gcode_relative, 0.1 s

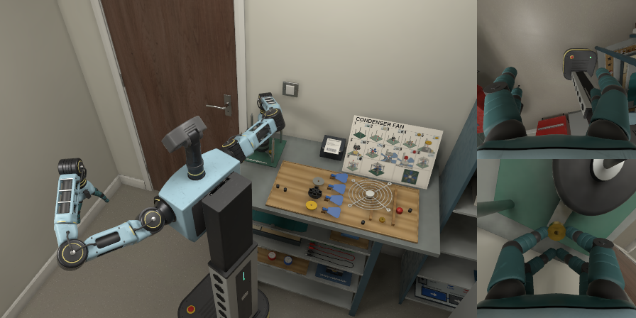R 256 -718 64, -2 2 -100, 65 76 0, 20, tips 19 -18 131, 19 19 131, -19 6 127, -19 -8 127. L 339 321 314, 0 0 -100, 0 -100 0, 112, tips 19 66 131, 19 -66 131, -19 -66 131, -19 66 131. Base. Camera -752 657 1457, 48 -54 -69, -77 -64 -4

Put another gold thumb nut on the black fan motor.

T1 G91 G1 X-0.7 Y0.1 Z-1.7 A0.0 B0.0 C0.0 S4.9
